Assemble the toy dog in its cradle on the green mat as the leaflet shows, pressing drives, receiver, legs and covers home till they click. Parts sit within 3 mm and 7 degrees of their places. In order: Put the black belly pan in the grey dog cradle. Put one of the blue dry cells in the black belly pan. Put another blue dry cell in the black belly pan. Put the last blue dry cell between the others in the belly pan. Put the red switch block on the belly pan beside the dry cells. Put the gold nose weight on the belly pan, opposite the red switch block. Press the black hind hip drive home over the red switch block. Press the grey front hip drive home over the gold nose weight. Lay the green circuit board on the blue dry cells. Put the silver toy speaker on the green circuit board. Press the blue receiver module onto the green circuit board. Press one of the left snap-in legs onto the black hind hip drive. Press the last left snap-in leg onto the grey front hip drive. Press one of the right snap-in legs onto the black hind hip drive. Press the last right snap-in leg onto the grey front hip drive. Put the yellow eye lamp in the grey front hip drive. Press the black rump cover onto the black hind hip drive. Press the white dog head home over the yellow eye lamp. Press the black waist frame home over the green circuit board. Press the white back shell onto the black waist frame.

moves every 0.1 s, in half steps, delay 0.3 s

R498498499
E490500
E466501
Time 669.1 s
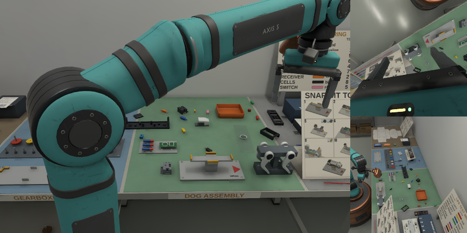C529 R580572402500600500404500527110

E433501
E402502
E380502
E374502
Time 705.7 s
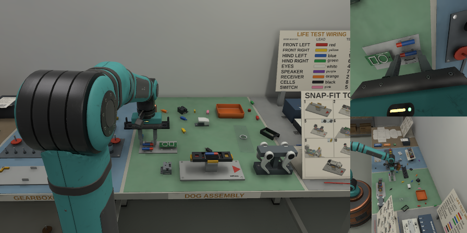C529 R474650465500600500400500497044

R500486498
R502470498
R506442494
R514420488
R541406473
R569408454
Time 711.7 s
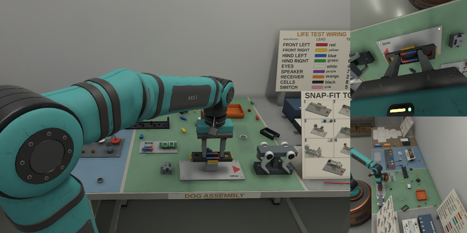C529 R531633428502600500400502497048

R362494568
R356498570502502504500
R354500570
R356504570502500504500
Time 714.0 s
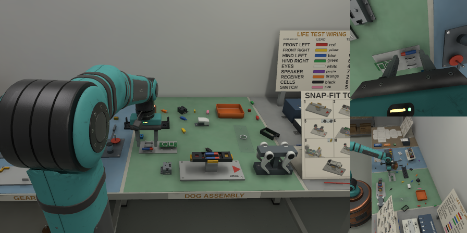C529 R474647457500600500400500498055

hold
hold
hold
hold
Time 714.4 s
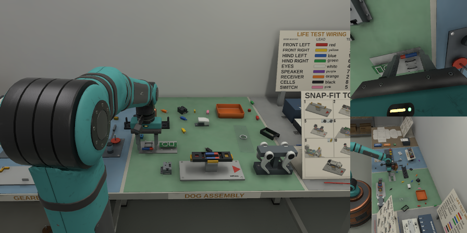C529 R474650457500600500400500498055

hold
R500498498500498500486
hold
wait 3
R500498498500500500496
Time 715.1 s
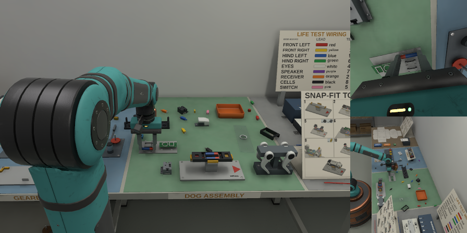C529 R474650457500600500400500497044

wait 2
R500482500
R502464498
R510434494
R520414487500504500500
R541410477500518500500
R559420470500536500500
R566442468500556500500
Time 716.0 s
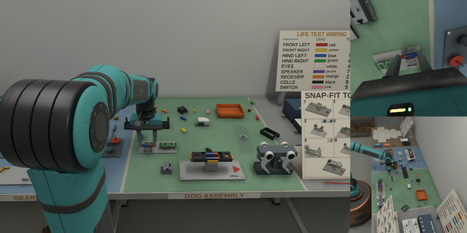C529 R475642456500600500400500497044

R562462470500570500500
R554478473500578498500
R549488476499582498500
R547494478499582498500
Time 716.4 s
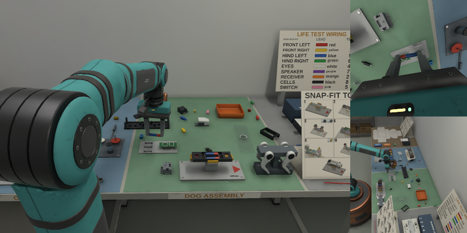C529 R485629452499600500402499522044

R545496478499582498500
R543498477499582498500
R541498478500584500500
R538498479500584500500
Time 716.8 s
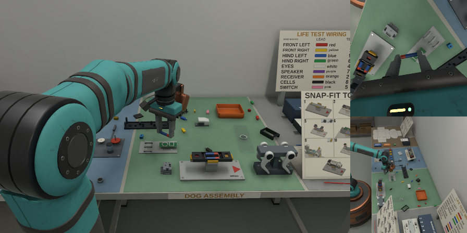C529 R494627447500600501426499567044

R538498480500584500500
R538498479498584499500
R540498479498584500500
R538498480500584500500
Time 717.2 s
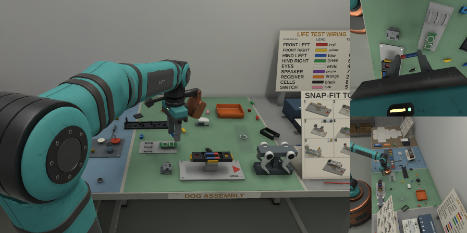C529 R501627444499600501470499595044

R539498481500582500500
R539498479500582498500
R542498479498584499500
R540498478500584500500
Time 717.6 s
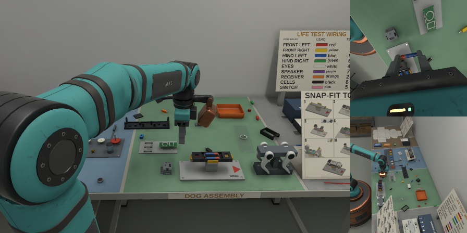C529 R509627440499600501523500597044

R543498478500584500500
R543498477500582500500
R547498476499580499500
R549498476498578499500
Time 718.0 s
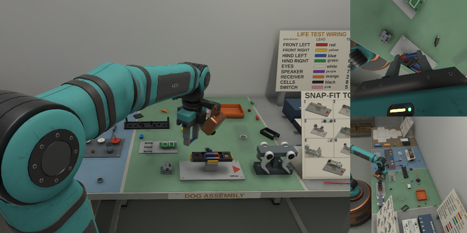C529 R516627437500600501569500573044

R550500474500572500500
R546506475500560500500
R541512478500546500500
R529518484500528500500
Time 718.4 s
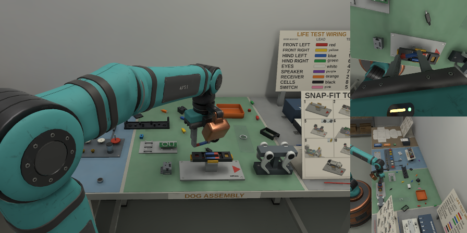C529 R525627433500600500595500530044

R517522492
R506516496
hold
R500500498500500498500
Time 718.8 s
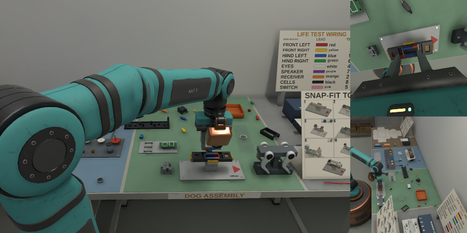C529 R532630429499600500600501504044

hold
R498498498
hold
hold
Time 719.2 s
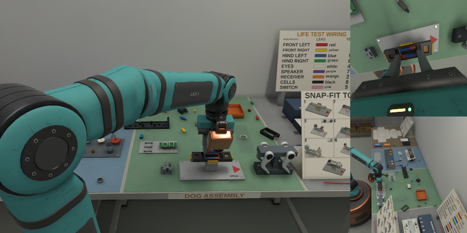C529 R532632429500600500600500503044

R498504500500500504500
R498510500500500506500
R498512500500500506500
R498512498
R498510498
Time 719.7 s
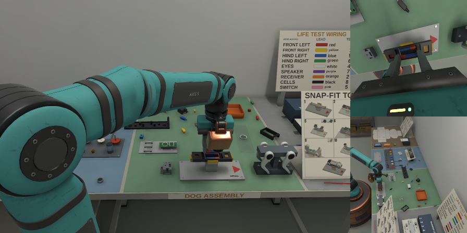C529 R532632429499600500600501503044

R498510498
R498510500
R498508500
R500506498
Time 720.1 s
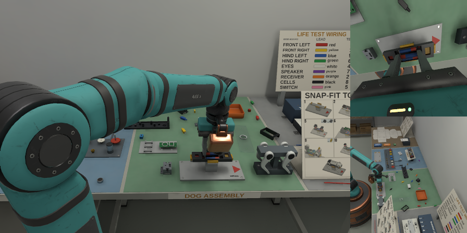C529 R532635429497600500600503503044

R500504498
hold
hold
hold
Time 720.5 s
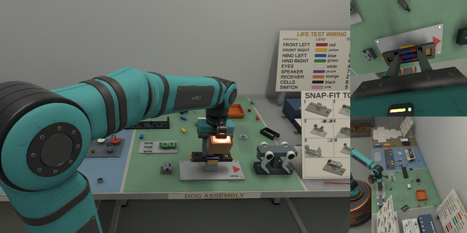C529 R532636429497600500600503503044

R498498498
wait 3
R500498498500500500510
R500498498500500500503
hold
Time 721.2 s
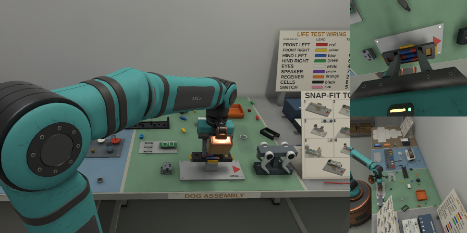C529 R532636429497600500600503503044

hold
R498496500
hold
hold
hold
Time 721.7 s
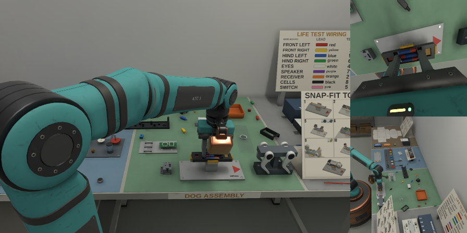C529 R532636429497600500600503503047

R500486498
R502474504
R513458524
R526454551
R547466586500498500500
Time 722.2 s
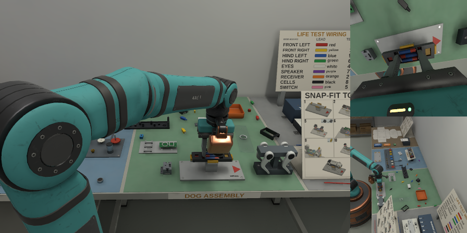C529 R532634430497600500600503503047

R560484612
R567496627500496500500
R569498631500496498500
R570498629500494498500
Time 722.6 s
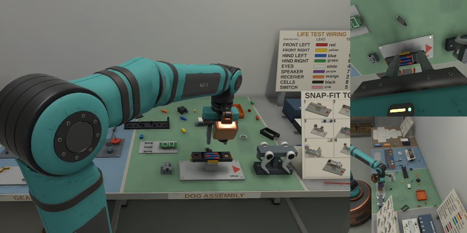C529 R541628446497600500600503504047

R571498630502494498500
R570498631502494498500
R570498632502494498500
R569498630
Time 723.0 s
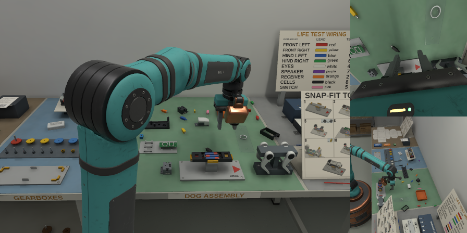C529 R553628467498600499600503507047

R570500631502494498500
R569498632502494498500
R568498632502494498500
R569498631500494498500
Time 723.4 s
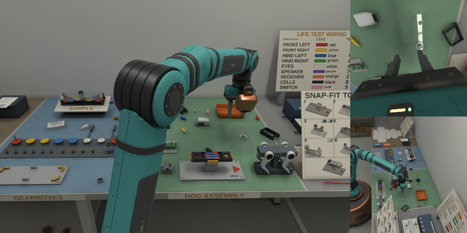C529 R566628491498600499599502511047

R570498630
R571498631502496498500
R568502629502496498500
R563520619502496498500
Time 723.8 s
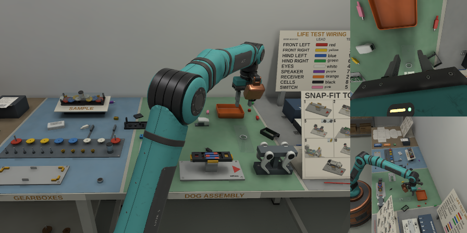C529 R579628515499600499599501514047

R554540604
R538556575
R524560549
R510550522
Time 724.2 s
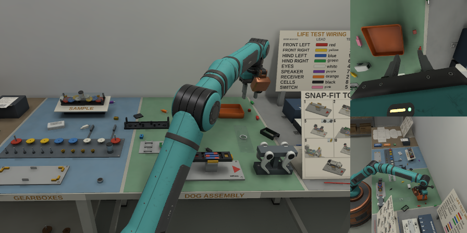C529 R591632537499600499599501516047

R503536509
R498520500
hold
hold
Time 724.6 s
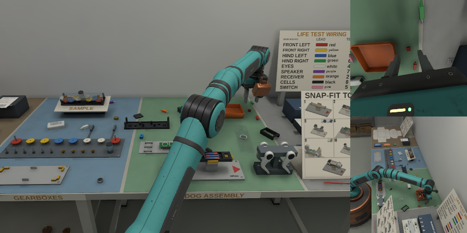C529 R594642544499600500599501516047

hold
hold
hold
hold
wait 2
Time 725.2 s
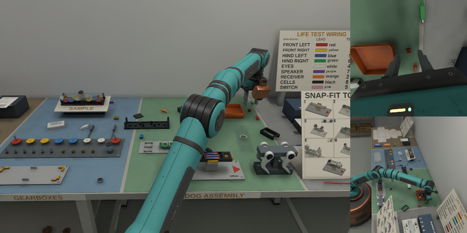C529 R594643544499600500599501516047

R496496499
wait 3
R496504497500498500479
R496514497
R496528497500498498500
R496536497500498498500
R496534497
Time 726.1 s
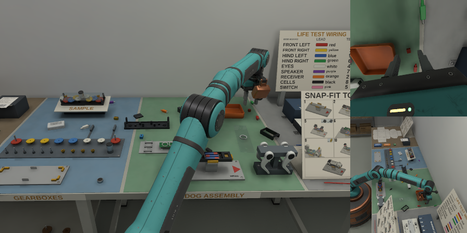C529 R594643544499600500599501517030

R498524498
R498512498
hold
hold
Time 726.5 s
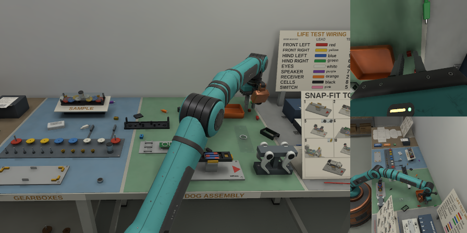C529 R594650544500600500598500518026

hold
R498496500
hold
hold
R498496500500500500484
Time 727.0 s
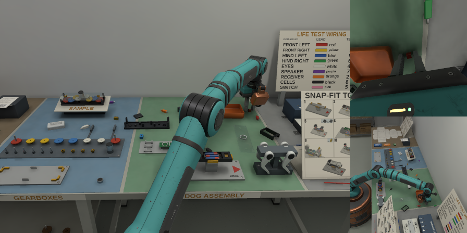C529 R594651544500600500598500518026

hold
hold
R498498498500500500497
hold
hold
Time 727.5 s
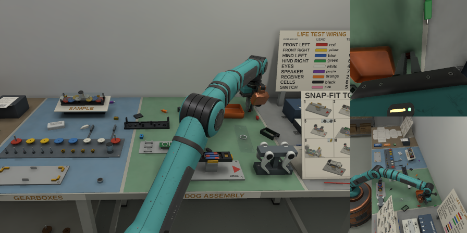C529 R594651544500600500598500518012

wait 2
R496482499
R496464497
R492430490
R484406477
R467392449
R446398419
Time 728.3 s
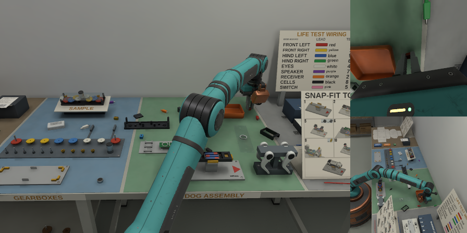C529 R594646543500600500598500518012

R430422393500502500500
R421450380500504500500
R415476373500506500500
R413490369500506500500
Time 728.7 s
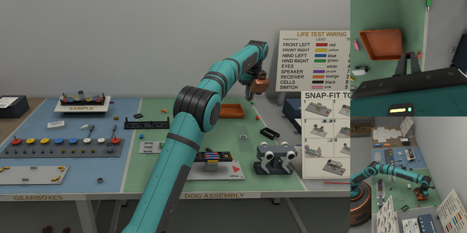C529 R586629531500600500598500518012

R410494366500506500500
R412496365498506500500
R411496364498506502500
R411496365498506502500
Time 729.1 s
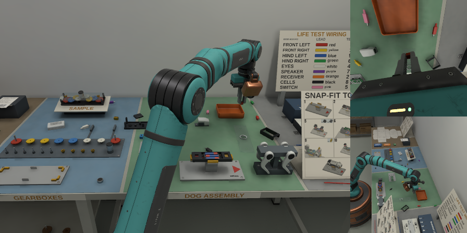C529 R570626508500600501599500514012

R412496366500506500500
R411496365500506500500
R412496364498506500500
R410496365498506502500
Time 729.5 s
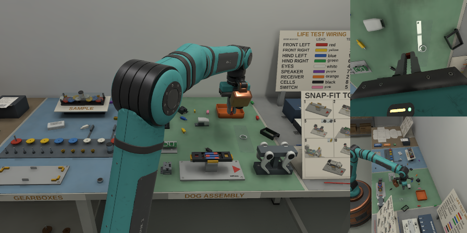C529 R555626483500600501599500510012

R411496366498506502500
R412496367500506500500
R416496370498506500500
R421498375
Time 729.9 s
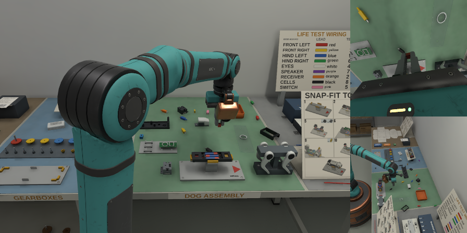C529 R539626459500600501600500506012

R431504393498504502500
R442508412
R462516443
R479522467
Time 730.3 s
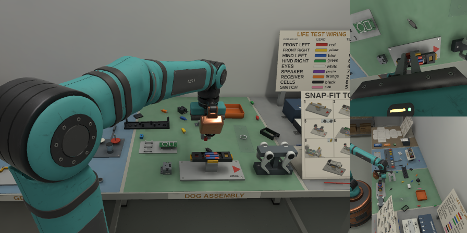C529 R524627437500600500600500503012

R492518488
hold
hold
hold
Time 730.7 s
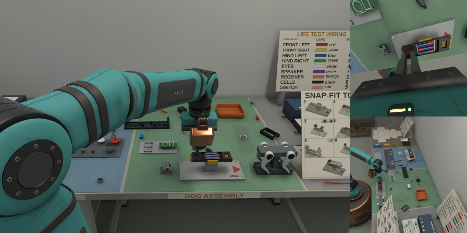C529 R519630429500600500600500503012

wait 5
R500498498
hold
hold
R500504498
R500510498
R500514500502498500500
R498514500
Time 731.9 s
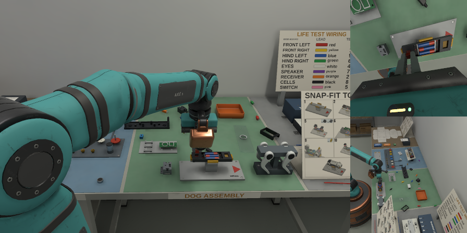C529 R519631429499600500600501503012

R498512498
R498510498
R500510498
R500510498
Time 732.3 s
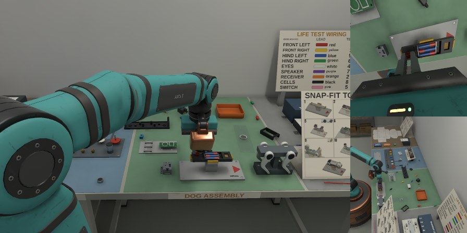C529 R519633429499600501600501504012

hold
hold
hold
hold
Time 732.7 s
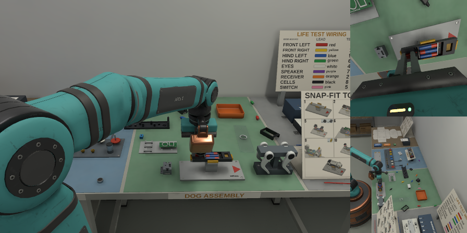C529 R519635429499600501600501504012

hold
R500498498
hold
hold
hold
R498498498500500500508
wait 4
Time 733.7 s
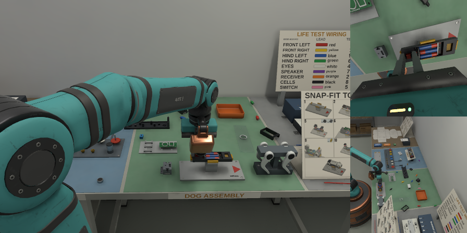C529 R519635429499600500600501504019

hold
R500486500500500500507
R496472502
R477460519500496500500
R454458542500492500500
R431470569500482500500
R415484587500472500500
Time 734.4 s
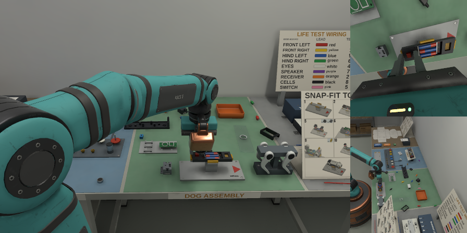C529 R518631430499600500600501504026

R404496594500464500500
R402500596500460502500
R402498593502458502500
R405498593501456502500
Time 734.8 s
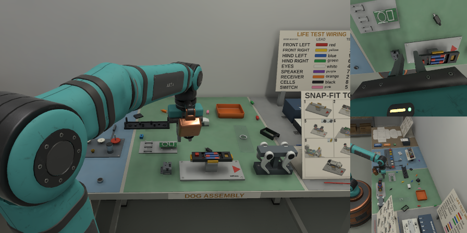C529 R504628444500600500598500519026

R406498591502454501500
R406500591502452501500
R408500590502450501500
R409500590502450501500
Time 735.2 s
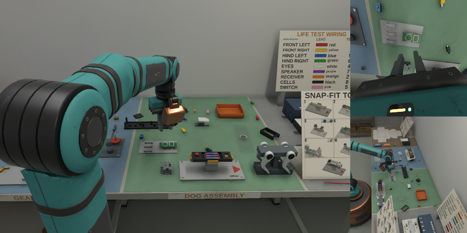C529 R488628461500600500590500544026

R410500589502450501500
R410498589502452501500
R409498590501452501500
R409498591501452501500
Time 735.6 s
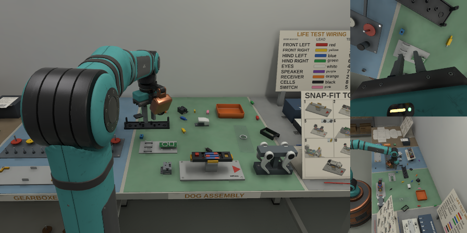C529 R471628478500600500572500570026

R407500593501454502500
R406500594501456502500
R404504596501460502500
R405510595501462502500
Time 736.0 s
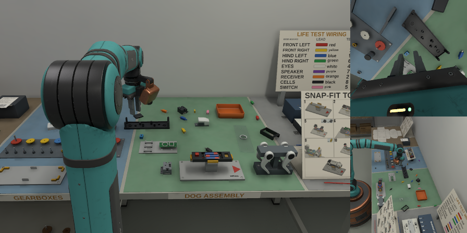C529 R455628495500600500548500588026

R412532588501470502500
R422552578501476502500
R443568557
R465570535
